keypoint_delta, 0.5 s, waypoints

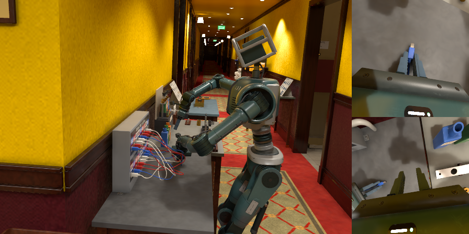R 19 485 2032, -34 94 3, 9 0 100, 30. L 46 629 1841, -8 71 70, 99 0 11, 14. Base. Camera 645, 1 20 98, 100 -4 0

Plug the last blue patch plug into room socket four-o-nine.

R500500500 L500486496487500498514500501 B500500500
